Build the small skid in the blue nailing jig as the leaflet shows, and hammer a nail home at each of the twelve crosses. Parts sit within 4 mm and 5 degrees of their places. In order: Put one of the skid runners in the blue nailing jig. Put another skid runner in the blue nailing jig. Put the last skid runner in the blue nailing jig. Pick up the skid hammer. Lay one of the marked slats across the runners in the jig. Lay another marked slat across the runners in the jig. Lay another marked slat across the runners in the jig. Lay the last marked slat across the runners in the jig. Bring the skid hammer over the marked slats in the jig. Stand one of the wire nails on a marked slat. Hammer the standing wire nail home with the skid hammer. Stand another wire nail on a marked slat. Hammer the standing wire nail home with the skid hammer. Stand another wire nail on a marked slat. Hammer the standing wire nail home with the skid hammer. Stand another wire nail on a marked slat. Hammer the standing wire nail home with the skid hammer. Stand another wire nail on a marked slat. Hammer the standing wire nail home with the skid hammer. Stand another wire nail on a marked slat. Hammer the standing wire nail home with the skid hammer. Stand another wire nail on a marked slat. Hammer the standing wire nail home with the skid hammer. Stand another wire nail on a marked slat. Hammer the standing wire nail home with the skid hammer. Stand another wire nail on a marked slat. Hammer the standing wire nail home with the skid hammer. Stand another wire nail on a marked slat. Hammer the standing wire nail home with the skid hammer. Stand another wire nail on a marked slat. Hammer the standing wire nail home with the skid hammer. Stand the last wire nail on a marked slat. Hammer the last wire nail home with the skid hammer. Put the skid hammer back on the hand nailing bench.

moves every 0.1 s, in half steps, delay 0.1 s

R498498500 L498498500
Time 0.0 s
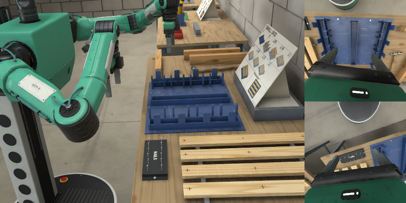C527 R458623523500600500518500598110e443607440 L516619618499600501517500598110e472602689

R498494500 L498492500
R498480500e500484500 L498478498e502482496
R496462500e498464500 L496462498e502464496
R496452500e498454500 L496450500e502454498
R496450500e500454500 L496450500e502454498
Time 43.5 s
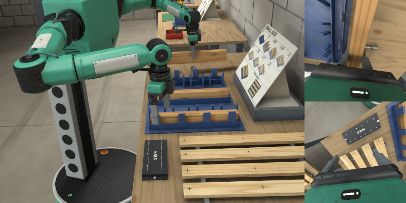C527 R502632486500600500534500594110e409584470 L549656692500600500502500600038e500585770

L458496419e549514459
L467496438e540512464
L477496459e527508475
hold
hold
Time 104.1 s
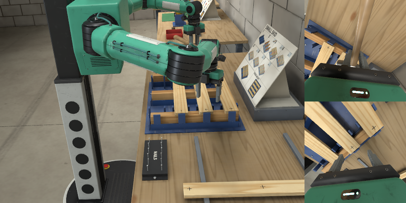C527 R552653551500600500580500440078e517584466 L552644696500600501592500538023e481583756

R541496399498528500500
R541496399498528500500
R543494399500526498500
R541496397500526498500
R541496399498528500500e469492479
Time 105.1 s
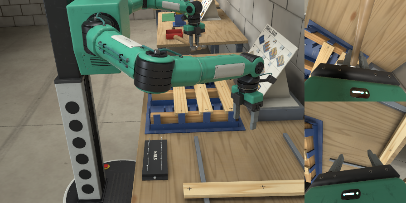C527 R576651496500600500540500408078e496580449 L552644696500600501592500538023e481582756

R541496399498528498500
R541496399498528498500
R541494399498528500500
R541494399498526500500
R541494401498526498500e531498519
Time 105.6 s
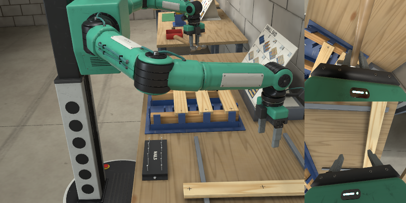C527 R588650468500600500515500401078e497581450 L552644696500600501592500538023e481582756

R535494411498524498500
R530494431500518498500
R519496457500512500500
R505498482498506500500
hold
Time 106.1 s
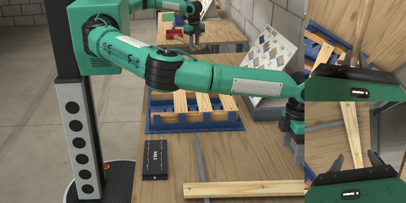C527 R597650447500600501496501400078e504582455 L552644696500600501592500538023e481583756

hold
hold
hold
hold
R500498504
hold
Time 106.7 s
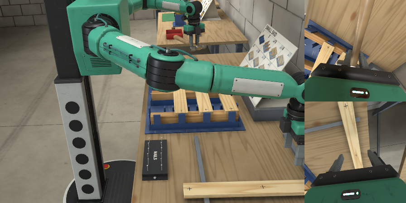C527 R597650447500600500495500400078e504582455 L552644696500600501592500538023e481583756

hold
hold
R484516503
R468536505
R454556505500498500500
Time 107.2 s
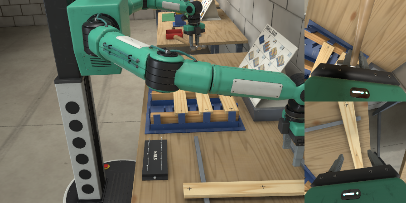C527 R595652447500600500495500400078e504582454 L552644696500600501592500538023e481583756

R448566508
R446572508
R452572508
R460570505
R470564505502498500500
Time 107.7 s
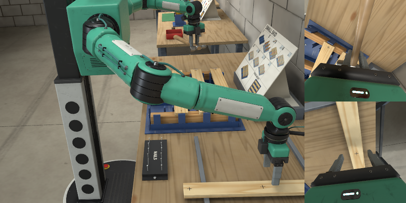C527 R583671449500600499496499400078e494588449 L552644696500600501592500538023e481583756

R478554503
R484540503
R492522500
R496506500
hold
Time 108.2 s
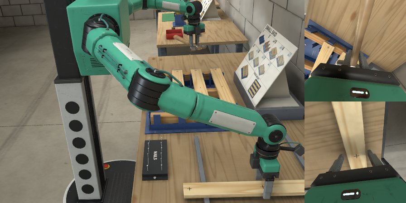C527 R579683449500600500497500400078e493592449 L552644696500600501592500538023e481583756

hold
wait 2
R498498500500500500460
R498498500500500500460
R498498500500500500460
R498498500500500500490
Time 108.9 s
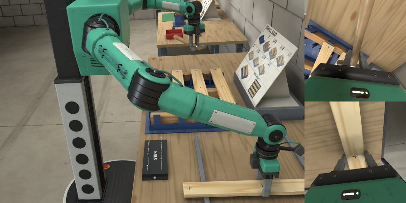C527 R579683449500600500497500400058e492592449 L552644696500600501592500538023e481583756

R498498500500500500490
R498498500500500500490
R498482500
R500456500e500478498
R496426504
R488404510500496500500
R469412525500488500500
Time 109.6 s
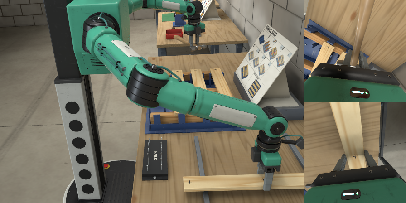C527 R579674450500600500497500400058e491588447 L552644696500600501592500538023e481582756

R446444552500478500500
R426474568502472500500
R418490577502468500500
R419496581502466500500
R423498584502468502500
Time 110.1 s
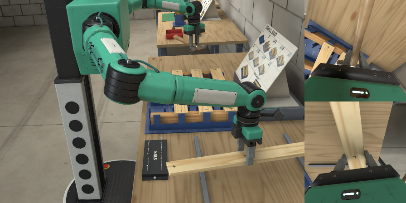C527 R564661463501600500518499402058e476582441 L552644696500600501592500538023e481582756

R431498590502470502500
R441500596500470502500
R449500602500472500500
R457498605502474500500e528498507
R463498605502474502500
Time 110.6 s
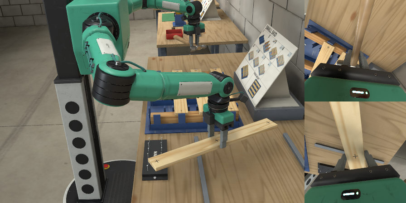C527 R547662488501600499545499411058e471583439 L552644696500600501592500538023e482582756

R467496607502474502500
R467498607502476500500
R469498607500476500500
R469498607500476500500
R469498607502476500500e579512540
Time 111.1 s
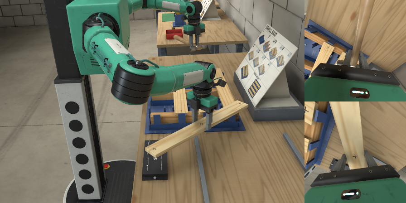C527 R539662517500600500564500423058e485585444 L552644696500600501592500538023e482582756

R469498605502474500500e584512547
R471498605502474500500e586518555
R469498605502476500500e588518565
R469498605500476500500
R467498605500476500500
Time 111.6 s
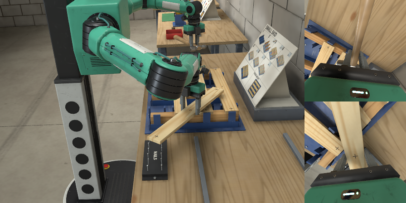C527 R531662546500600500580500441058e507589458 L552644696500600501592500538023e482583756

R465498605502476500500
R461496601502474500500e575518594
R459498601502474500500e571516602
R457498599502476500500e563518608
R453498598500476500500
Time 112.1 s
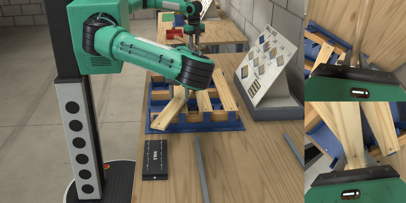C527 R522662575500600500592500461058e529594483 L552644696500600501592500538023e481582756

R449498598500474500500
R447498596502474500500
R443498592502476500500
R441498590502476500500
R444498580502478500500
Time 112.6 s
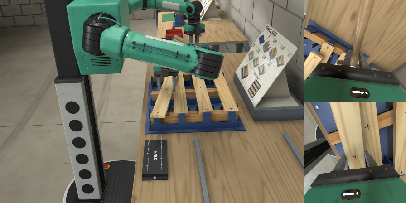C527 R508663601500600499599500484058e542600516 L552644696500600501592500538023e482582756

R454496561502482500500
R469498537502490500500
R486498514
hold
R498496496500498500500
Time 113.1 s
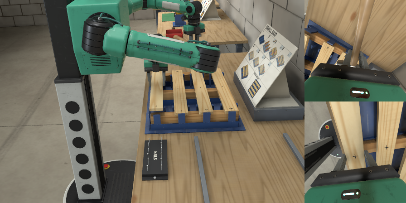C527 R498663616500600500600500497058e543603535 L552644696500600501592500538023e482583756

hold
R498498498
R498504498
R500512498
R500520498
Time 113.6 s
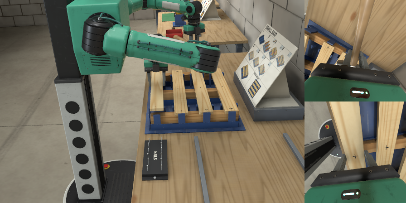C527 R498663616500600500600500498058e543603535 L552644696500600501592500538023e482582756

R498524498
R498522498
R498520498
R496516496
hold
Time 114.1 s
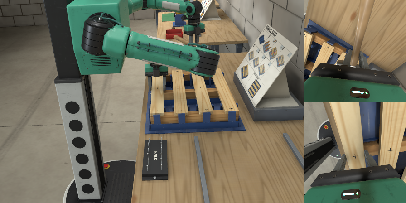C527 R499669616500600500600500497058e542607534 L552644696500600501592500538023e482582756

R498502498500500500500
hold
hold
R498504498500500500520
hold
hold
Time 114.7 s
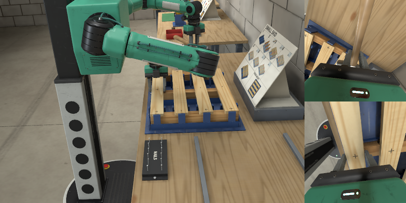C527 R499670616501600500600499497070e542607535 L552644696500600501592500538023e482583756

hold
R498482498e506484498
R498454498
R504428492
R515412480
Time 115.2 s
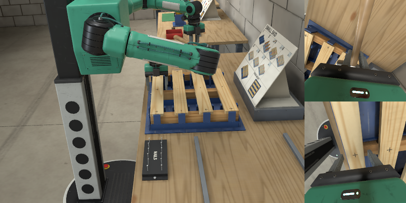C527 R499666616500600500600500497078e543604535 L552644696500600501592500538023e482582756

R531422457
R550452430
R561478412
R561490404
R557494404
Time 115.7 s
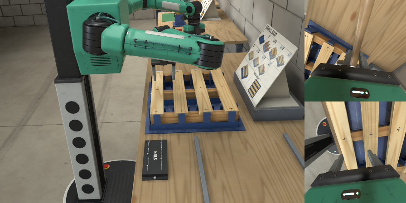C527 R509650602501600500600499497078e543593516 L552644696500600501592500538023e482582756

R555494402
R553494402
R549494400
R547496396
R545496397
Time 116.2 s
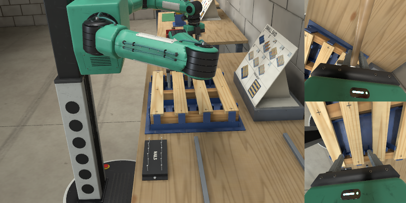C527 R524649576500600500600500497078e531588483 L552644696500600501592500538023e481582756

R543494397e427476412
R541494397
R539494395
R537494395
R537494393
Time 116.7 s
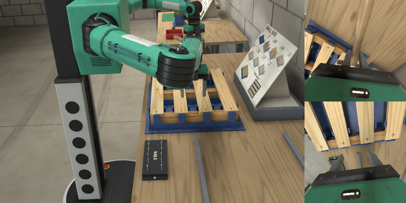C527 R537648548500600500600500497078e510583459 L552644696500600501592500538023e481582756

R537496393
R535496393
R533494393e437486466
R531494393
R531494393
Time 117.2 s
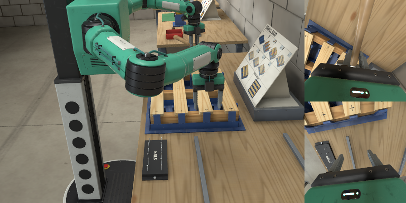C527 R547647519500600501600500497078e489580446 L552644696500600501592500538023e481583756

R527496403
R522498423
R512498452
R503496480
hold
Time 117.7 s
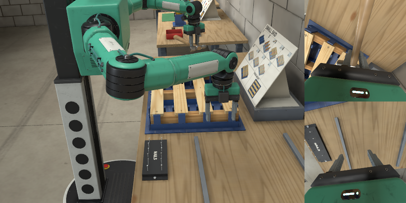C527 R554646496500600501600500497078e478580441 L552644696500600501592500538023e481583756

hold
hold
R498500500 B498501500
B491503500
B481507500
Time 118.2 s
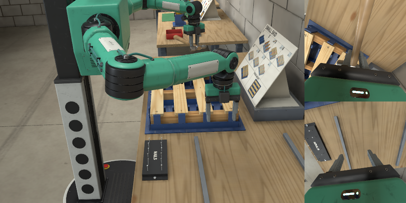C527 R554646496501600500600499497078e478580442 L552644696500600501592500538023e481583756

B471512500
B463516501
B455518501
B448520500
B443523500
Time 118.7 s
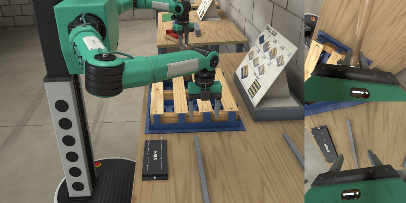C527 R537646504501600500600499497078e461580449 L535644704500600501592500538023e464583764

B440524501
B438525501
B437525500
B439525500
B441523501
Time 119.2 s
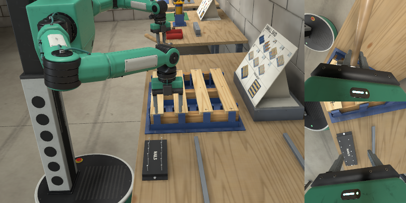C527 R505646518501600500600499497078e430580463 L503644718500600501592500538023e432583778

B446521501
B452519500
B460516500
B469513500
B478509501
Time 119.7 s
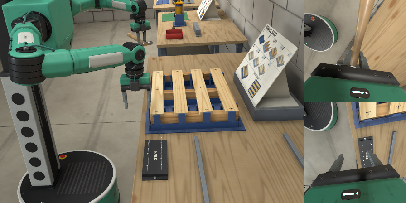C527 R477645530501600500600499497078e403580475 L475644730500600501592500539023e405583789

B488505500
hold
hold
hold
hold
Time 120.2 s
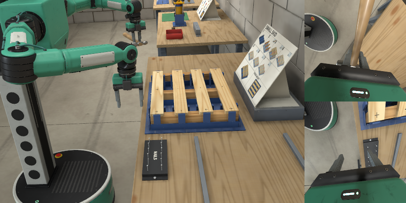C527 R472646532501600500600499498078e397580477 L470644732500600501592500539023e399583792

hold
hold
hold
hold
R498498500500500500460 L509500474
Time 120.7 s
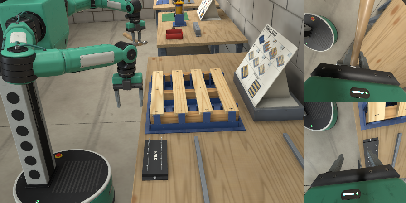C527 R472646532501600500600499498078e396580477 L469644732500600501592500539023e398583792

R496498500500500500460 L519504445
R498500498500500500460 L530510421
R500500498500500500461 L537512407
L541512399
L541512397e594520439
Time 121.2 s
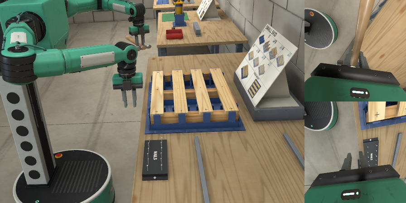C527 R472646532500600500600500497014e397580477 L476647717500600501592500539023e414587785

L539514399e590516434
R496498500 L537512401e584516430
L537512401e578514428
L539514401498502500500
L541514401
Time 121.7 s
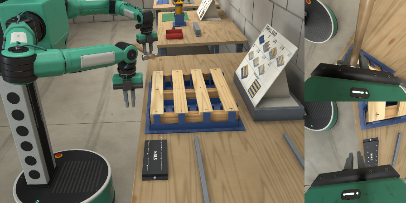C527 R472646532500600500600500498014e396580477 L487652689500600501592500539023e437592767

L539512399
L539512401
L539512401
L539514403e547510405
L539512407e541506405
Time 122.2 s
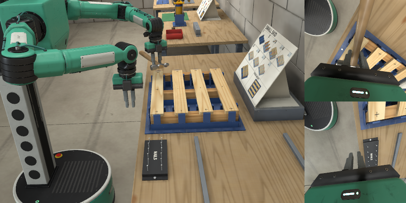C527 R472646532500600500600500498014e396580477 L499657662499600501592500538023e454597743

L532508421e530506419
L522506443e518506439
L511502474
hold
L498494504
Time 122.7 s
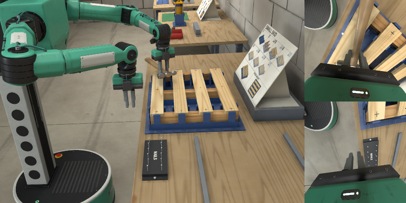C527 R472646532501600500600500498014e396580477 L507660643499600501593500538023e461598724

hold
hold
hold
L496496504
L496496506
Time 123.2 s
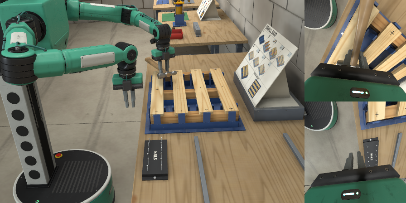C527 R472646532500600500600500498014e396580477 L507660643500600501593500538023e461598725

hold
hold
hold
L498510500498500500500
L498524500
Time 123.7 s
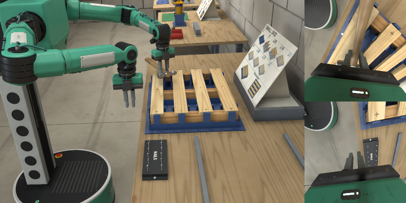C527 R472646532500600500600500498014e396580477 L507660644500600500593500538023e461598725

L496528502
L498522502
L498520500
L498514500
L498506502
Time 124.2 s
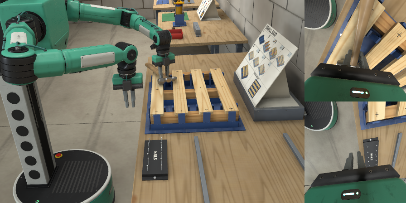C527 R472646532501600500600500498014e396580477 L507668644499600500593501538023e461602724

hold
hold
L498502502500500498536
hold
hold
hold
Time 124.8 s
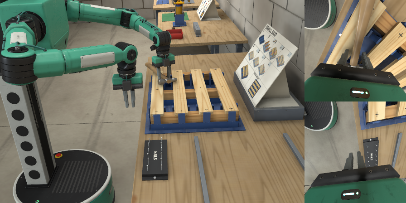C527 R472646532501600500600499498014e396580477 L507669644500600500593500538053e460603724

hold
hold
L496488502
L496470502
L498448502
L500432502e508464502
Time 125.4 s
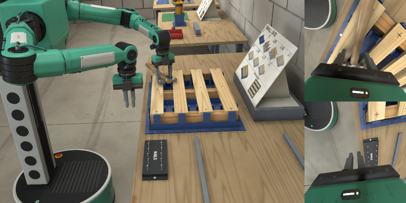C527 R472646532500600500600500498014e396580477 L506666644500600500593500538059e460602725

L498432502
L498444502
L498466502
L498484502
hold
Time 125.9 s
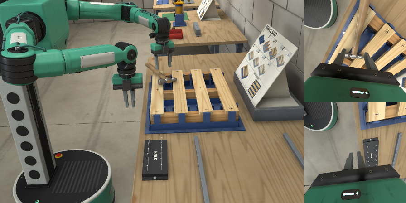C527 R472646532501600500600499498014e396580477 L507652644500600500593500538059e462594726

hold
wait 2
L494502500496498502500
L488506494492494504500
L482510490488488508500
L476512487484484512500
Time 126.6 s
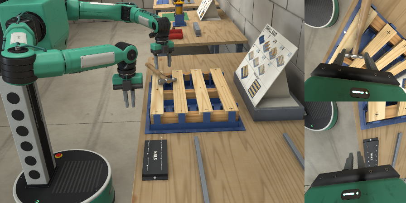C527 R472646532501600500600499498014e396580477 L506652643499600497592502540059e461595727

L472514483480480515500e486544510
L465516481476476519500e482554512
L463516481475470525500e476560517
L461514481471466529500e473564519
L459512481469462531500e467568521
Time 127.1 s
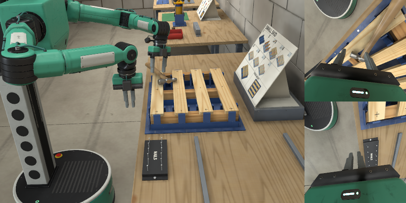C527 R472646532501600500600499498014e396580477 L498656638486596477579525555059e457607730

L462506485469458535500e459572525
L464502493469454541500e451576525
L468498501469452545500e445576528
L474494509469450547500e437574530
L480492517469448551500e431572532
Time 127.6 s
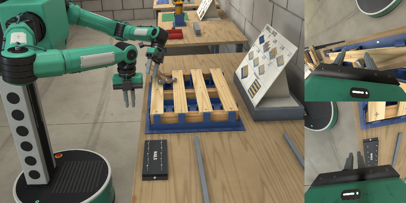C527 R472646532501600500600499498014e396580477 L488658634472577443537564567059e445626738

L485490528469446555500e425566532
L489490540472448557500e419562534
L495490552472450557500e415556532
L500490564474450557500e413550532
L500490572474452557500e411544532
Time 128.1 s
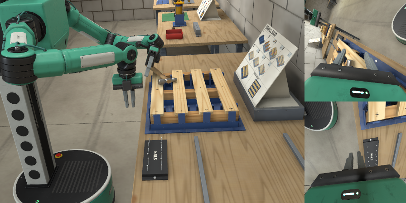C527 R472646532501600500600499498014e396580477 L485656643478543413468581548059e424643747

L500492580474454557500e411536532
L502494586475458555500e413528530
L502494588477460553500e417520526
L498494588477464551500e419514526
L496494586477468545500e425508524
